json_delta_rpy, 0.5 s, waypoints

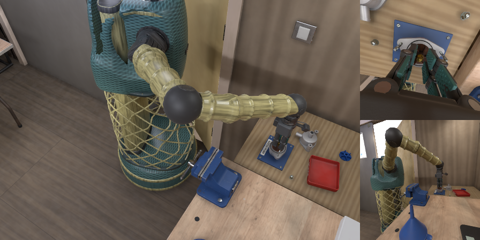R 692 -380 83, 1 0 -100, -38 -92 -1, 22. Base. Camera 468 -1265 1199, -15 62 -77, 97 23 0

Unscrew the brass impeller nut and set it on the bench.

{"arm": {"position": {"x": -0.7, "y": 0.1, "z": -1.4}, "rotation": {"roll": 0.1, "pitch": 0.6, "yaw": -37.5}}}
